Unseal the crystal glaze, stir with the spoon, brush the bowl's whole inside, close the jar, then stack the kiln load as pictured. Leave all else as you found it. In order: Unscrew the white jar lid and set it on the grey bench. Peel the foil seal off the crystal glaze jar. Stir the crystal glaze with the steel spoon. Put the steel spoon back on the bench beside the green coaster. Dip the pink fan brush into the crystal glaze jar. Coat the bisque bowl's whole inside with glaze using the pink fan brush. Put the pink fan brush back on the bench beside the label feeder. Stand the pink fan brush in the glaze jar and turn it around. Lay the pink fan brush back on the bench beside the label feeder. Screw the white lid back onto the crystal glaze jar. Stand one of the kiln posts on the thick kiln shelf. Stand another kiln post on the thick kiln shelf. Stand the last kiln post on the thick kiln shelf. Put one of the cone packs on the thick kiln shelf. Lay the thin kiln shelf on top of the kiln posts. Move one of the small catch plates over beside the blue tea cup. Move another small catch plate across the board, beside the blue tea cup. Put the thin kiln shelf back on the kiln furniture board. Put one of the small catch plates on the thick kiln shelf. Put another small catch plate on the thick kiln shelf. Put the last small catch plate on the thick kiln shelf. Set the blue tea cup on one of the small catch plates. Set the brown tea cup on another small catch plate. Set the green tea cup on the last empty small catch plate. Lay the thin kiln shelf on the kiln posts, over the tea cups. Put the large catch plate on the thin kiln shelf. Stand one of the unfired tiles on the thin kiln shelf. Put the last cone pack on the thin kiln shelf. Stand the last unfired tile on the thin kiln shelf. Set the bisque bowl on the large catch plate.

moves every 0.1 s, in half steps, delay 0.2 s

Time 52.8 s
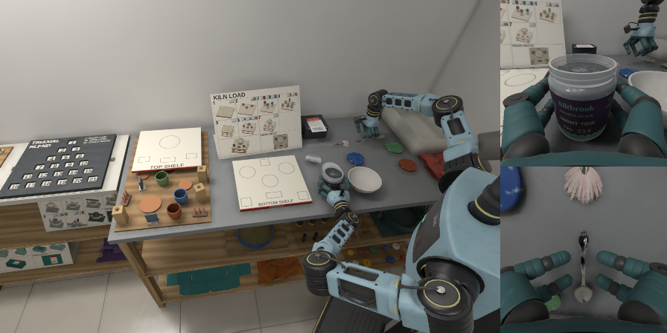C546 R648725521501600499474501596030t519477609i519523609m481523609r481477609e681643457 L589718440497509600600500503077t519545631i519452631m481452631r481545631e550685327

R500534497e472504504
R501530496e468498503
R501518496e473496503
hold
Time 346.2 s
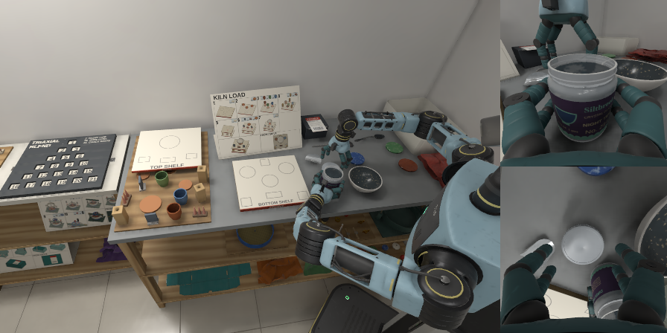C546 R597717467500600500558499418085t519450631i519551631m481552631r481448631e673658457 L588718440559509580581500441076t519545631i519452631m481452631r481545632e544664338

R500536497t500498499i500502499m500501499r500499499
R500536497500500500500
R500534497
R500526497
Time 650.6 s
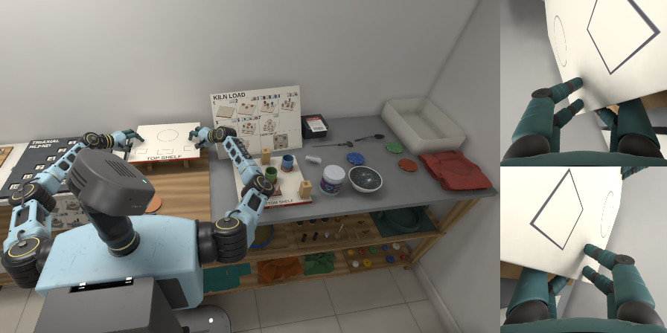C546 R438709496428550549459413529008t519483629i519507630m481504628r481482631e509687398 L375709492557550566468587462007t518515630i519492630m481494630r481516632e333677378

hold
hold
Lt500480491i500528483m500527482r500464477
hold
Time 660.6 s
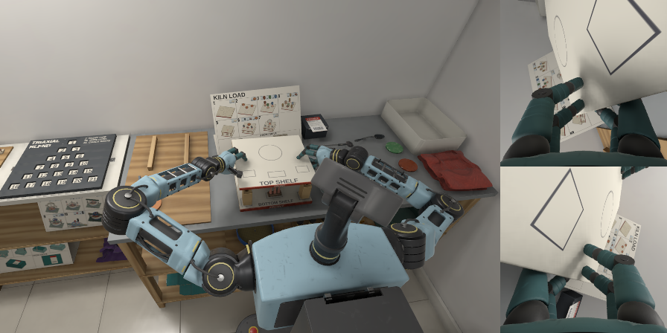C546 R556693452427545551460411521008t519483629i519507630m481503628r481482632e654680374 L493693446555546570467589468007t518516630i519493629m481495629r481517632e425641345

hold
hold
hold
hold
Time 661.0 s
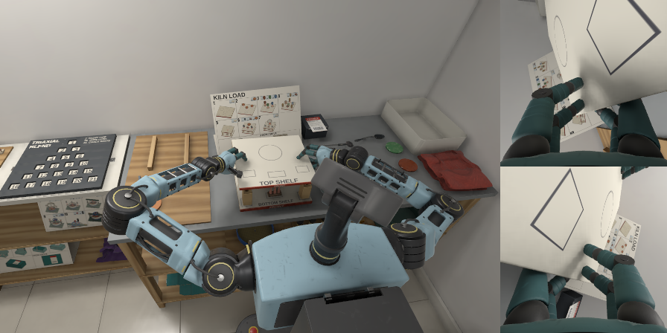C546 R556693452427545551460411521008t519483629i519507630m481503628r481482632e654680374 L493693446555546570467589468007t518516630i519493629m481495629r481517632e425641345

hold
hold
hold
hold
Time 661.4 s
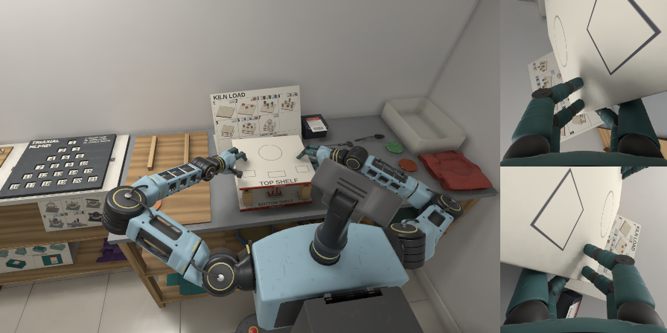C546 R556693452427545551460411521008t519483629i519507630m481503628r481482632e654680374 L493693446555546570467589468007t518516630i519493629m481495629r481517632e425641345

hold
hold
hold
hold
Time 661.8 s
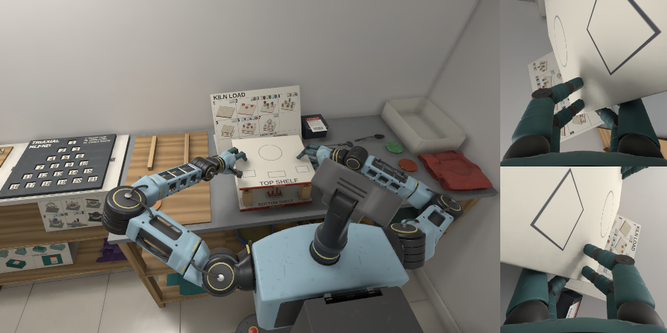C546 R556693452427545551460411521008t519483629i519507630m481503628r481482632e654680374 L493693446555546570467589468007t518516630i519493629m481495629r481517632e425641345

hold
hold
hold
hold
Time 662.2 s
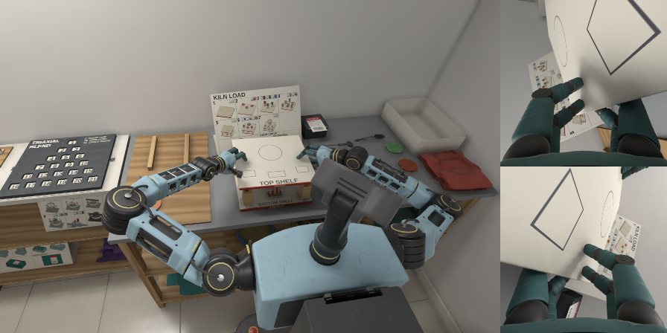C546 R556693452427545551460411521008t519483629i519507630m481503628r481482632e654680374 L493693446555546570467589468007t518516630i519493629m481495629r481517632e425641345

hold
hold
hold
hold
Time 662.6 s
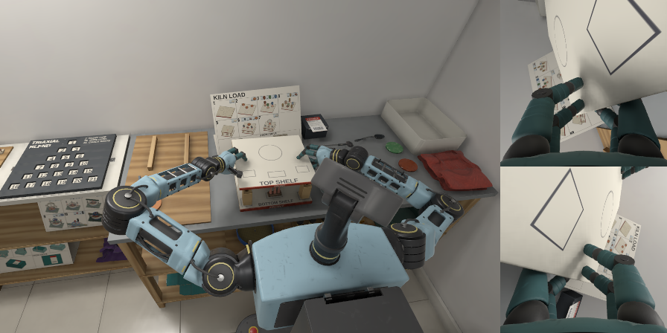C546 R556693452427545551460411521008t519483629i519507630m481503628r481482632e654680374 L493693446555546570467589468007t518516630i519493629m481495629r481517632e425641345

hold
hold
hold
hold
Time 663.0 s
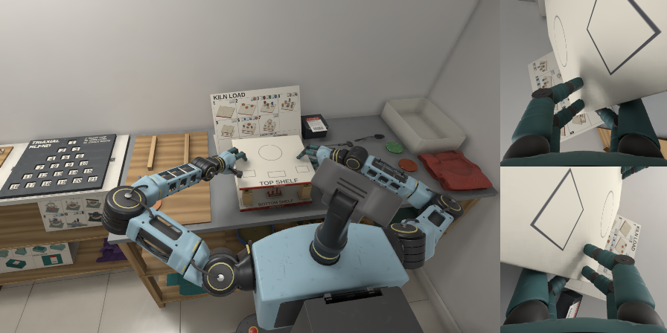C546 R556693452427545551460411521008t519483629i519507630m481503628r481482632e654680374 L493693446555546570467589468007t518516630i519493629m481495629r481517632e425641345

hold
hold
hold
hold
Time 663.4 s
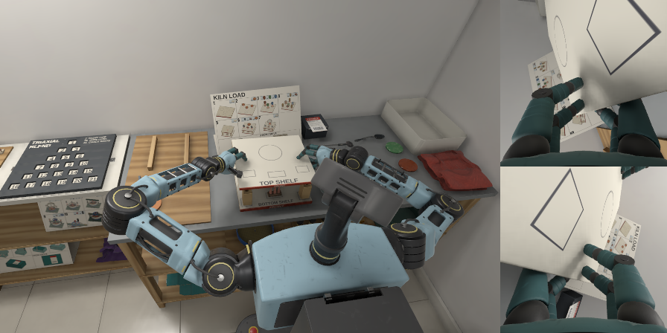C546 R556693452427545551460411521008t519483629i519507630m481503628r481482632e654680374 L493693446555546570467589468007t518516630i519493629m481495629r481517632e425641345

hold
hold
Lt500480491i501527483m500528480r501464477
hold
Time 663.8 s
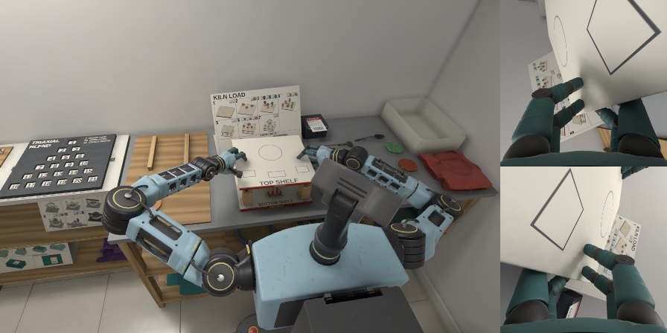C546 R556693452427545551460411521008t519483629i519507630m481503628r481482632e654680374 L493693446555546570467589468007t518516630i519493629m481495629r481517632e425641345

hold
hold
hold
Rm501478485r501537477
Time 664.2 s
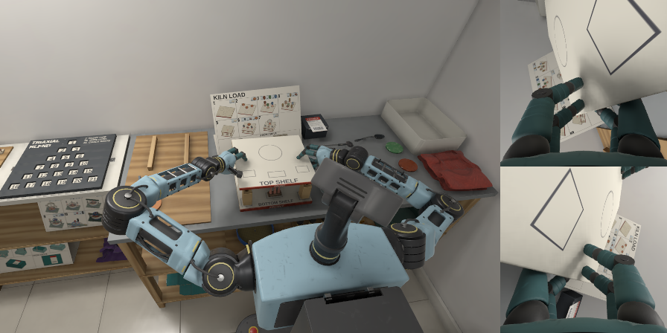C546 R556693452427545551460411521008t519483629i519507630m481503628r481482632e654680374 L493693446555546570467589468007t518516630i519493629m481495629r481517632e425641345

hold
hold
hold
hold
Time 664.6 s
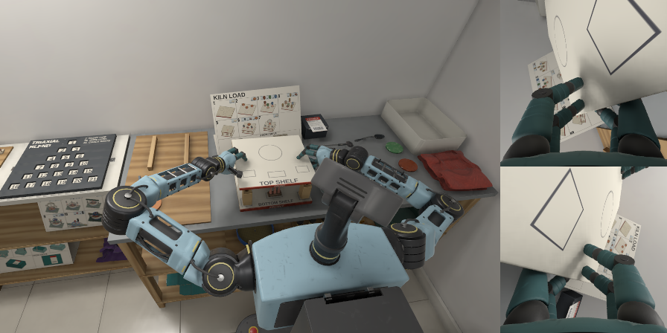C546 R556693452427545551460411521008t519483629i519507630m481503628r481482632e654680374 L493693446555546570467589468007t518516630i519493629m481495629r481517632e425641345

hold
hold
hold
hold
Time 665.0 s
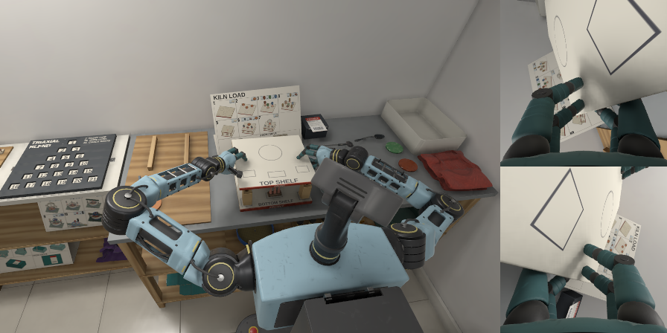C546 R556693452427545551460411521008t519483629i519507630m481503628r481482632e654680374 L493693446555546570467589468007t518516630i519493629m481495629r481517632e425641345

hold
hold
hold
hold
